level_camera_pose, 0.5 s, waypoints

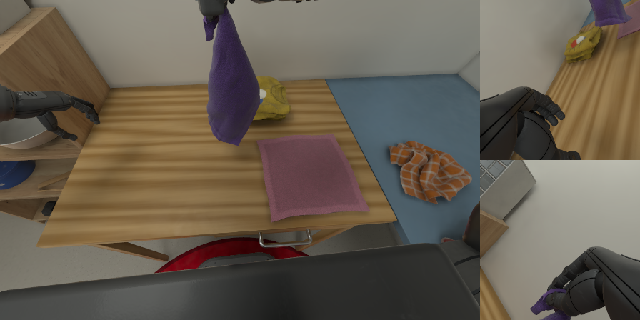R -46 113 344, -29 83 48, -43 -56 71, 0, tips 14 32 105, 19 43 106, 2 41 106, -11 38 102, -24 39 92. L -363 323 295, 5 100 8, -57 10 -82, 44, tips 12 -11 104, 18 -68 106, 3 -68 105, -10 -68 102, -23 -70 92. Base. Head -6 57. Camera 1264, 0 84 54, 100 0 0
R489528336471583548457444571000t500500500i500500500m500500500r500500500l500500500 L409581324505600508443510418044t500500500i500500500m500500500r500500500l500500500 B500500500 E500500

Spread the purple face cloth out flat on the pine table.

Rt502525488i497485493m502492496 E500499
